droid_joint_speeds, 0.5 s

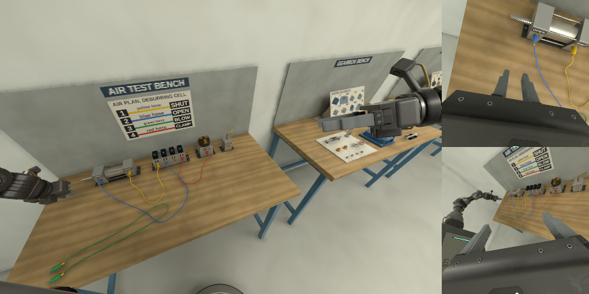R joints 77 60 -31 123 -66 29 -57, 455 -203 546, 21 88 -44, 82 -40 -41, 110. L joints 90 92 -114 92 -43 -13 -64, 409 711 151, 38 21 -90, 49 -87 0, 26. Torso joints 892. Base. Camera 134 9 736, 75 8 -66, 11 -99 0

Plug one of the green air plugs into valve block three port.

[0.00, 0.00, 0.00, 0.00, 0.00, 0.00, 0.00, 0.00, 0.00, 0.01, 0.00, 0.00, 0.00, 0.00, 0.00, 0.76, 0.000, 0.000, 0.000, 0.491]
